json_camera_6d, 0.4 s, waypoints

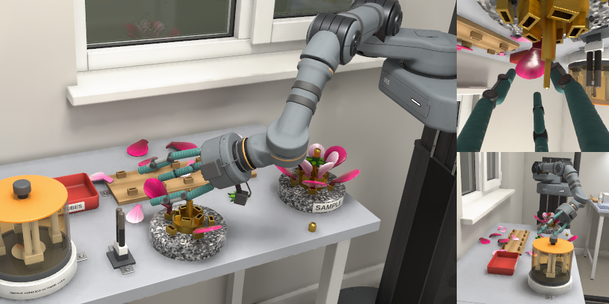R -149 63 1208, -87 27 42, 12 93 -36, 64. Base. Camera 746, 7 -88 -47
{"arm": {"position": [-0.149, 0.063, 1.208], "rotation": [0.483, 0.266, 0.834, 0.115, 0.925, -0.361], "gripper": 0.064}, "base": [0.000, 0.000, 0.000]}

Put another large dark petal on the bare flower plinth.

{"arm": {"position": [-0.150, 0.068, 1.210], "rotation": [0.477, 0.278, 0.834, 0.111, 0.922, -0.370], "gripper": 0.052}, "base": [0.000, 0.000, 0.000]}
